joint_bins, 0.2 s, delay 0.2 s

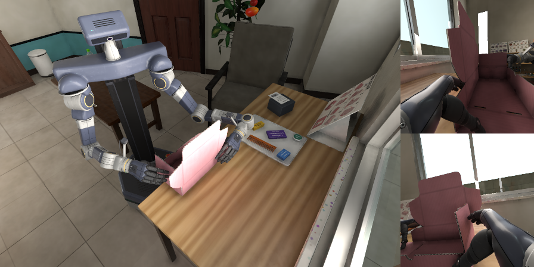R joints 37 17 -55 103 61 -39 5, 506 32 873, 17 85 -49, 87 11 49, 96, tips 14 -15 122, 21 105 124, 4 106 125, -12 107 121, -28 105 102. L joints 54 44 -22 56 92 -102 -48, 500 324 818, -5 -74 -67, -75 47 -46, 96, tips 21 12 122, 21 -107 124, 4 -106 125, -13 -107 121, -28 -104 102. Torso joints 446. Base. Camera 1073 -36 1621, -65 30 -70, 44 90 -2

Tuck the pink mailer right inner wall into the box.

121 150 121 131 109 116 145 234 128 128 128 128 125 128 128 128 128 128 128 128 128 128 128 128 128 128 128 128 128 128 255 128 128 128 128 128 129 128 128 128 128 128 128 128 128 128 127 128 128 128
